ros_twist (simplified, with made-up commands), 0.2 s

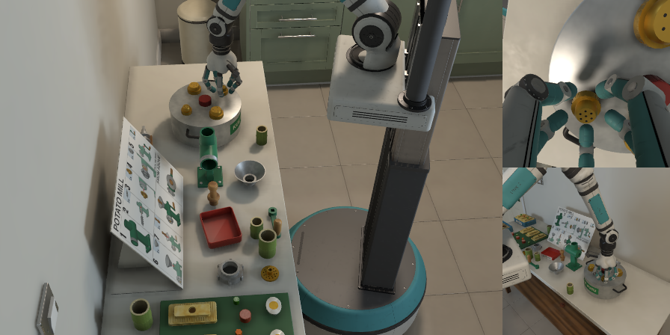R 529 -97 128, 0 0 -100, 96 -26 0, 45, tips 0 -30 147, 29 -10 147, 18 25 147, -18 25 147, -29 -9 146. Base. Camera 154 1493 1380, 12 -70 -71, -98 -18 1

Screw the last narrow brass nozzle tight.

twist: {linear: {x: 0.003, y: -0.005, z: -0.006}, angular: {x: 0.00, y: 0.00, z: 2.02}}
gripper: {position: 0.046}
thumb: {thumb_x: 0.000, thumb_y: 0.000, thumb_z: 0.000}
index: {index_x: 0.000, index_y: 0.000, index_z: 0.000}
middle: {middle_x: 0.000, middle_y: 0.000, middle_z: 0.000}
ring: {ring_x: 0.000, ring_y: 0.000, ring_z: 0.000}
little: {little_x: 0.000, little_y: 0.000, little_z: 0.000}
cmd_vel: {linear: {x: 0.000, y: 0.000}, angular: {z: 0.00}}
